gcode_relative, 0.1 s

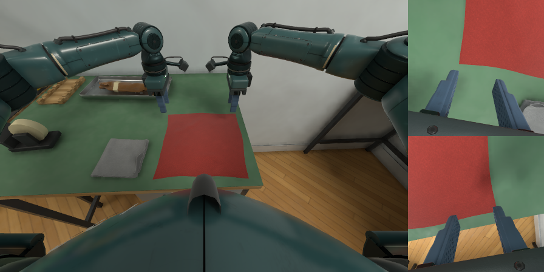R 540 -104 893, -3 0 -100, 100 1 -3, 44. L 537 144 894, -2 0 -100, -100 0 2, 45. Base. Head 0 50. Camera 106 -1 1228, 64 0 -77, 0 -100 0

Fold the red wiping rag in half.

M100 (base) -0.6 -4.7 -0.1
